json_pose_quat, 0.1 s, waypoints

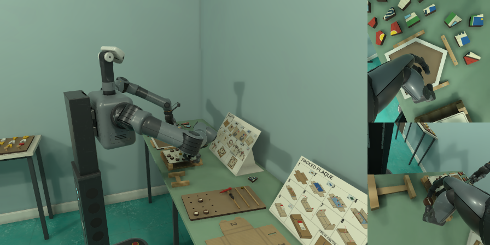R 466 -106 84, -1 2 -100, -38 92 2, 10, tips 17 28 107, 26 64 108, 6 45 64, -13 42 57. L 601 355 107, 8 -70 -71, -8 -71 70, 14, tips 17 -25 107, 26 -68 109, 6 -44 74, -13 -40 67. Base. Camera -291 -1381 830, 46 83 -32, 87 -49 -2
{"right": {"position": [0.466, -0.106, 0.084], "rotation": [0.005, 0.194, -0.981, -0.010], "gripper": 0.010, "thumb": [0.017, 0.028, 0.107], "index": [0.026, 0.064, 0.108], "middle": [0.006, 0.045, 0.064], "ring": [-0.013, 0.042, 0.057]}, "left": {"position": [0.601, 0.355, 0.107], "rotation": [0.380, 0.923, -0.024, 0.052], "gripper": 0.014, "thumb": [0.017, -0.025, 0.107], "index": [0.026, -0.068, 0.109], "middle": [0.006, -0.044, 0.074], "ring": [-0.013, -0.040, 0.067]}, "base": [0.000, 0.000, 0.000]}

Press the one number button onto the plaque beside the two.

{"right": {"position": [0.512, -0.033, 0.085], "rotation": [-0.003, 0.176, -0.984, 0.002], "gripper": 0.000, "thumb": [0.018, 0.033, 0.105], "index": [0.026, 0.058, 0.106], "ring": [-0.013, 0.041, 0.057]}, "left": {"position": [0.601, 0.354, 0.108], "rotation": [0.379, 0.923, -0.029, 0.051], "index": [0.026, -0.067, 0.109]}}
